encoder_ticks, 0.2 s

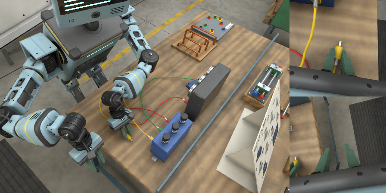R joints 115 59 -64 96 76 -89 29, 608 -375 125, 42 3 -91, 7 -100 0, 34. L joints 114 -14 -85 70 49 -87 78, 561 -171 16, 52 -5 -85, -9 -100 0, 16. Torso joints 337. Base. Camera 899 -490 928, -38 48 -79, 72 69 6
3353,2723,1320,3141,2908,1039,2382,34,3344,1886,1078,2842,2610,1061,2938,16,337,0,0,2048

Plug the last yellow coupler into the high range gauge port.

3353,2723,1321,3142,2908,1039,2383,34,3360,1924,1092,2903,2625,1035,2947,0,337,0,0,2048
